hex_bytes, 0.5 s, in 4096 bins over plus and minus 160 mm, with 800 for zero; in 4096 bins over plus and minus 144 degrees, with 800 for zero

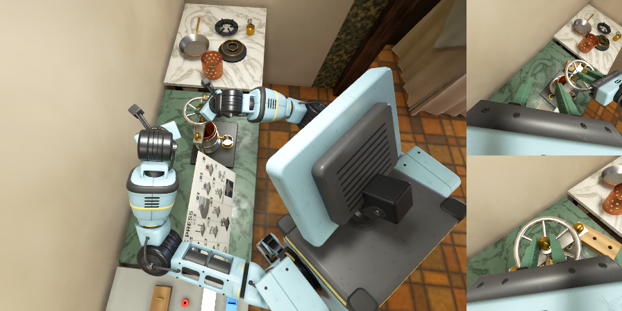R -138 708 489, -63 68 37, 50 0 87, 22. L -234 592 328, -27 74 61, 92 1 40, 46. Base. Camera 1801, 0 93 37, 100 0 0

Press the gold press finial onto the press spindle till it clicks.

7FC7FE7FB8007F2800FFF8007FE806800800800944800800800
